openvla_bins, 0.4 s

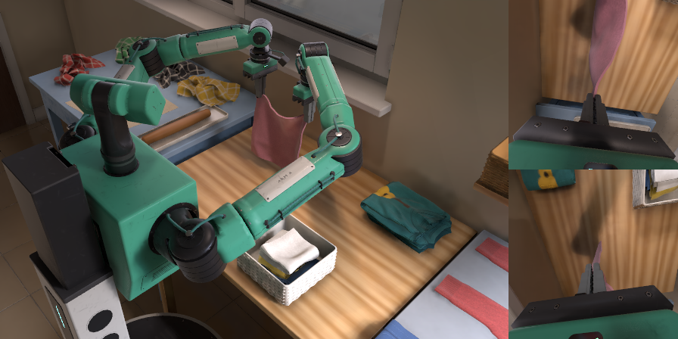R 169 -160 1533, 0 78 62, -73 43 -54, 3. L 20 -255 1645, 0 78 62, -74 42 -53, 3. Base. Camera 1114, 0 -78 -62

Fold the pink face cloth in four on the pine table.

128 128 128 128 128 128 0 128 128 128 128 128 128 0 128 128 128
